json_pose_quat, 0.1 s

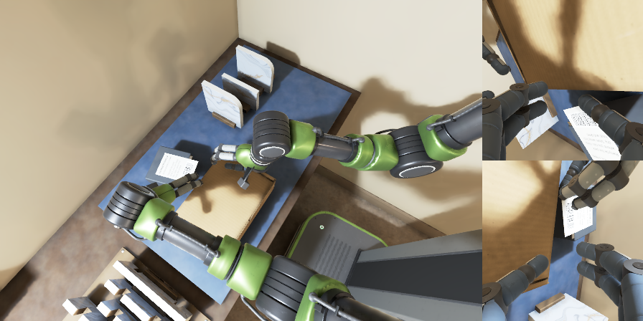R 567 44 165, 73 20 -66, 63 17 75, 29, tips 0 -24 146, 12 23 147, -12 23 147. L 620 136 126, -17 -74 -65, 48 52 -71, 32, tips 0 26 146, 12 -24 147, -12 -24 147. Base. Camera 358 244 795, 24 -33 -91, -85 -52 -4
{"right": {"position": [0.567, 0.044, 0.165], "rotation": [0.250, 0.551, 0.725, 0.330], "gripper": 0.029, "thumb": [0.000, -0.024, 0.146], "index": [0.012, 0.023, 0.147], "middle": [-0.012, 0.023, 0.147]}, "left": {"position": [0.620, 0.136, 0.126], "rotation": [0.028, 0.262, 0.870, -0.416], "gripper": 0.032, "thumb": [0.000, 0.026, 0.146], "index": [0.012, -0.024, 0.147], "middle": [-0.012, -0.024, 0.147]}, "base": [0.000, 0.000, 0.000]}

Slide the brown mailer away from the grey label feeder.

{"right": {"position": [0.617, 0.031, 0.160], "rotation": [0.248, 0.555, 0.724, 0.324], "gripper": 0.030, "index": [0.012, 0.022, 0.147]}, "left": {"position": [0.613, 0.136, 0.114], "rotation": [0.028, 0.264, 0.870, -0.415], "gripper": 0.033}}
